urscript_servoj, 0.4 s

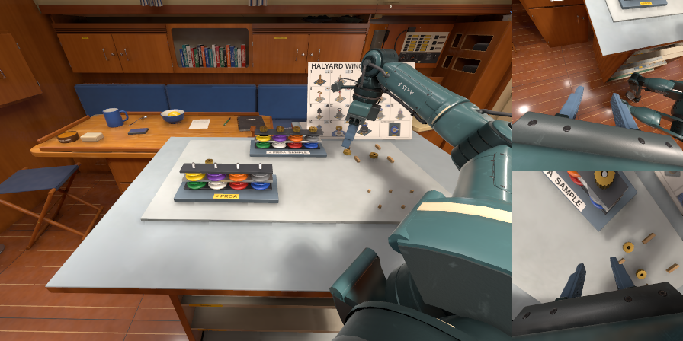R joints 104 88 -83 71 -93 104 -35, 364 -642 96, 10 2 -99, 30 -95 1, 46. L joints 128 77 -106 108 -55 78 -35, 419 280 172, 22 -55 -81, -93 -37 0, 50. Torso joints 251. Base. Head -40 33. Camera 98 -57 369, 64 -54 -55, -64 -77 0
servoj([1.8074, 1.5373, -1.4516, 1.2372, -1.6309, 1.8145, -0.6135]) # right
rq_move(149) # right
servoj([2.2293, 1.3493, -1.8432, 1.8878, -0.9544, 1.3605, -0.6106]) # left
rq_move(139) # left
set_torso([0.251])
set_base([0.000, 0.000, 0.0000])
set_head([-0.6979, 0.5836])

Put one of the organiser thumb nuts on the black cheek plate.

servoj([1.7737, 1.5033, -1.4234, 0.8644, -1.7014, 1.7458, -0.8173]) # right
set_base([0.000, 0.000, 0.0002])
